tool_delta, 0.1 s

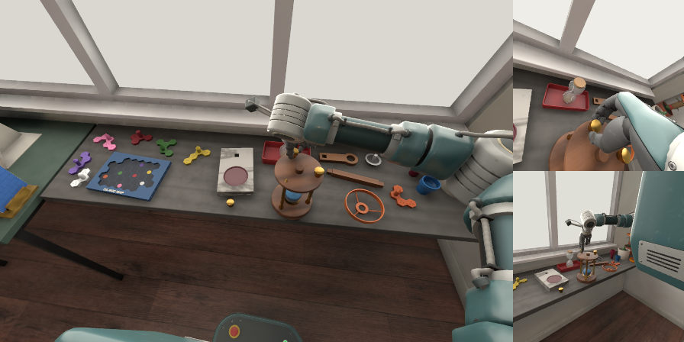R 107 461 418, -2 100 1, 59 0 80, 18, tips 15 29 124, 24 63 125, 6 62 125, -10 43 56, -22 42 51. Base. Camera 661, 0 80 60, 100 0 0

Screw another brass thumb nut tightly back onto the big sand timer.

R499499502499499547485t502510498i499494498m500496499r500500500l500500500 B500500500
